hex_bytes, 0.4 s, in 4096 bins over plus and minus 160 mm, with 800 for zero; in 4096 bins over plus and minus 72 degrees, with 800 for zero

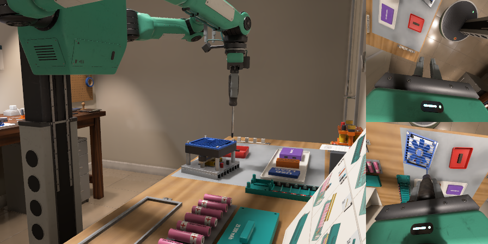R 161 61 989, -1 100 0, 15 0 99, 29. L 107 -133 1274, -1 100 -1, -98 0 18, 18. Base. Camera 309, 0 15 99, 100 1 0

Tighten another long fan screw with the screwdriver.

8047FF8007F77FB269FFF800800800800800800D6B800800800
